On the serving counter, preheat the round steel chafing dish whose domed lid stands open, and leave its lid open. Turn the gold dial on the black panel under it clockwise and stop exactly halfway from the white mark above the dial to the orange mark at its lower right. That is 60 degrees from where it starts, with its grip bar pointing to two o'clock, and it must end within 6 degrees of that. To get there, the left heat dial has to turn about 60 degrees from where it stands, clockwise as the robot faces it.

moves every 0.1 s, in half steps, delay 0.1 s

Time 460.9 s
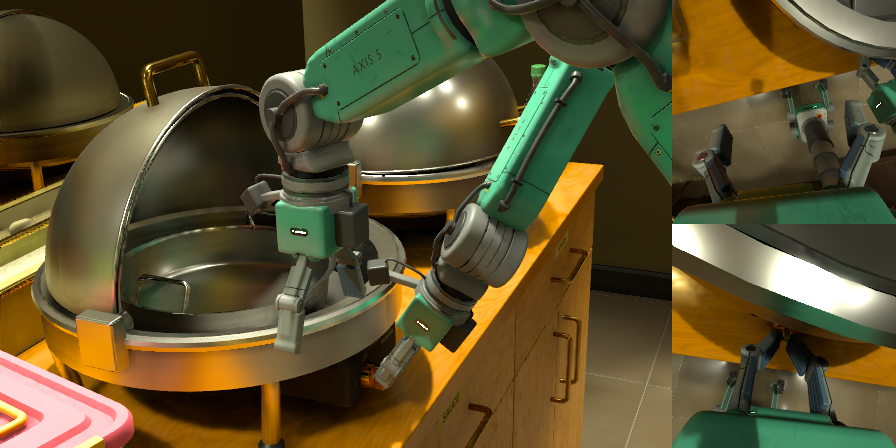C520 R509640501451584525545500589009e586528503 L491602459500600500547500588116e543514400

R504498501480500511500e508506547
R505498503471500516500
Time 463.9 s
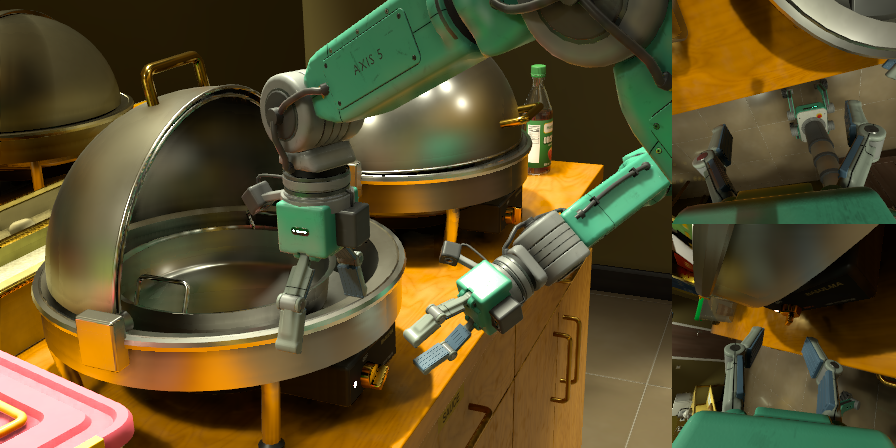C520 R521634507418542460522587545060e631595576 L491602460500600500547500588116e543514400

R543454489500500500540
R529464486500498500528
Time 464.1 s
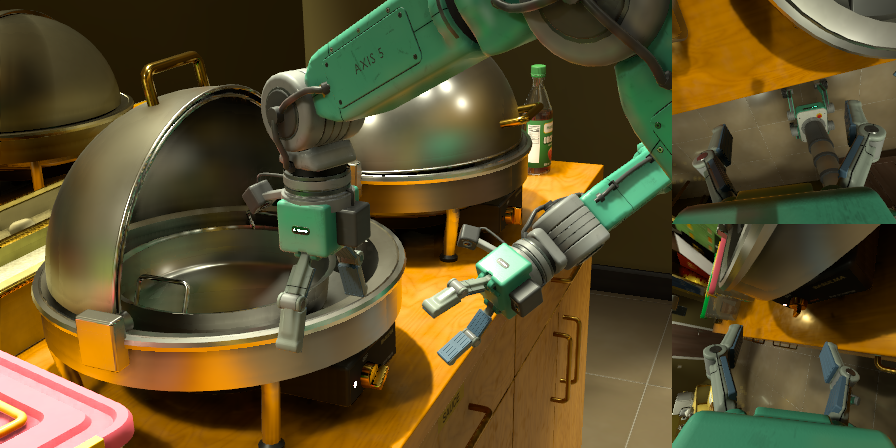C520 R526629506418542460522587545093e636591577 L491602460500600500547500588116e543514400

R516478490
R505490495500500500500
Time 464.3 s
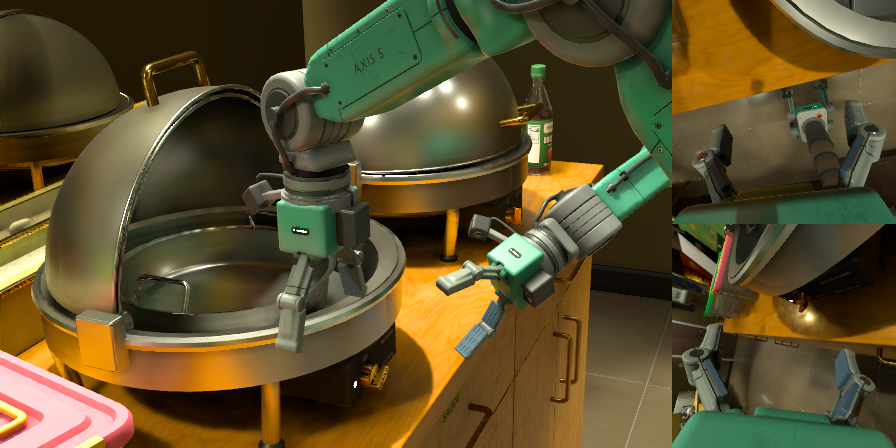C520 R529626505419542460522587545116e638590578 L491602460500600500547500588116e543514400

hold
hold
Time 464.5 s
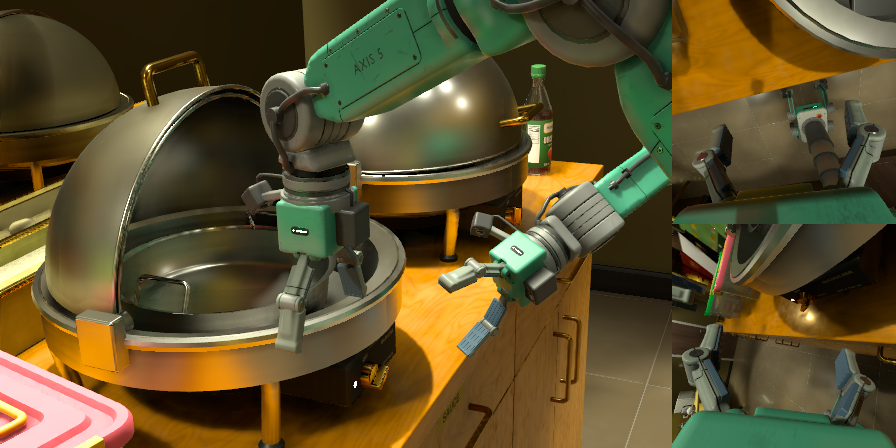C520 R529625505418542460522587545116e638589578 L491602460500600500547500588116e543514400

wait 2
R501494496
R502494493
R502494493
